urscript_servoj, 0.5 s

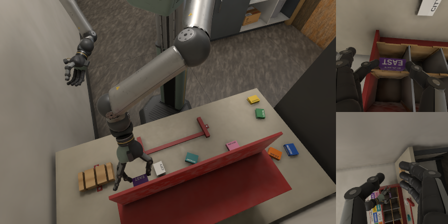R joints 35 64 -109 109 61 -9 -128, 500 -253 175, 93 33 -18, -16 -7 -98, 30, tips 0 -24 144, 23 23 146, 0 23 147, -23 23 147. L joints 83 26 -111 67 -68 -35 94, 699 335 170, 39 48 -79, -78 63 0, 51, tips 0 36 145, 23 -77 145, 0 -32 147, -23 -88 141. Torso joints 932. Base. Camera 764 523 858, -44 -30 -85, -52 85 -2
servoj([0.6115, 1.1161, -1.9001, 1.8994, 1.0710, -0.1578, -2.2405]) # right
rq_move(195) # right
set_thumb([0.000, -0.024, 0.144]) # right
set_index([0.023, 0.023, 0.146]) # right
set_middle([0.000, 0.023, 0.147]) # right
set_ring([-0.023, 0.023, 0.147]) # right
servoj([1.4496, 0.4613, -1.9312, 1.1730, -1.1895, -0.6094, 1.6485]) # left
rq_move(152) # left
set_thumb([0.000, 0.036, 0.145]) # left
set_index([0.023, -0.077, 0.145]) # left
set_middle([0.000, -0.032, 0.147]) # left
set_ring([-0.023, -0.088, 0.141]) # left
set_torso([0.932])
set_base([0.000, 0.000, 0.0000])

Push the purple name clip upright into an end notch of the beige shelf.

servoj([0.6108, 1.1150, -1.9002, 1.8966, 1.0715, -0.1570, -2.2392]) # right
rq_move(194) # right
set_thumb([0.000, -0.025, 0.145]) # right
set_middle([0.000, 0.024, 0.147]) # right
set_ring([-0.023, 0.022, 0.146]) # right
servoj([1.4711, 0.4888, -2.0070, 1.1131, -1.0444, -0.5842, 1.4943]) # left
rq_move(181) # left
set_thumb([0.000, 0.027, 0.143]) # left
set_middle([0.000, -0.017, 0.144]) # left
set_ring([-0.023, -0.089, 0.140]) # left
set_base([0.000, 0.000, -0.0005])
